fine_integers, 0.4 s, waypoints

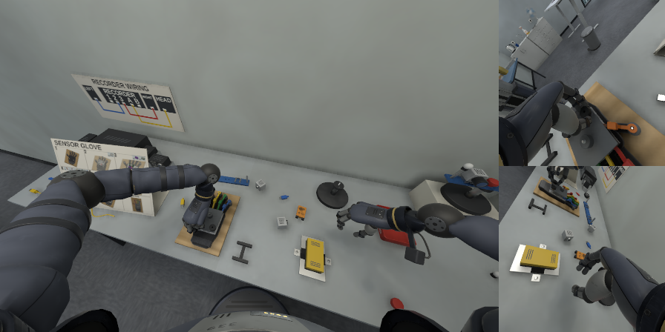R 340 -330 143, 0 0 -100, 64 77 0, 30, tips 15 24 125, 24 70 125, 7 70 125, -10 40 66, -21 39 60. L 395 198 66, -1 0 -100, 86 -51 -1, 18, tips 17 -29 124, 23 -65 126, 5 -60 125, -10 -43 56, -22 -42 51. Base. Head 0 48. Camera 129 -1 689, 67 0 -74, 0 -100 0
33996,-32976,14320,-10759,-29503,71,3019,1532,2440,12455,2411,6961,12538,662,6956,12542,-993,4035,6569,-2118,3898,5976,39534,19763,6617,-27297,-15519,126,1812,1741,-2915,12413,2327,-6455,12556,479,-6000,12474,-1027,-4339,5554,-2192,-4172,5099,0,0,0,-3,8362

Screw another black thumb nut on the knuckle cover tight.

34013,-32912,14338,-10759,-29502,82,3044,1549,2399,12457,2410,6882,12540,662,6963,12538,-1003,4033,6532,-2150,3968,5896,39657,19910,6610,-27325,-15507,95,3534,1540,-2148,12408,2325,-7181,12547,582,-7296,12482,-1027,-4139,5954,-2092,-3923,5349,-16,0,4,-7,8355
